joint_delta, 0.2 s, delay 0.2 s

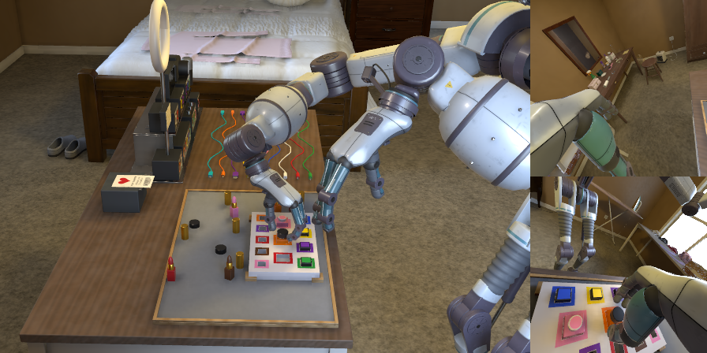R joints 84 50 -75 88 110 -80 -91, 650 -234 68, 1 1 -100, -52 86 0, 45, tips 22 25 153, 34 90 154, 9 91 154. L joints 97 48 -52 109 51 -105 63, 749 258 430, 0 0 -100, -94 -34 0, 119, tips 22 14 152, 30 -130 154, 6 -130 154. Torso joints 486. Camera 1245 1067 962, -34 -82 -46, -93 38 2

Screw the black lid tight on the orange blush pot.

R568414422438465293194490t500506500i500496500m500495500 L502500501500501499500500 T499
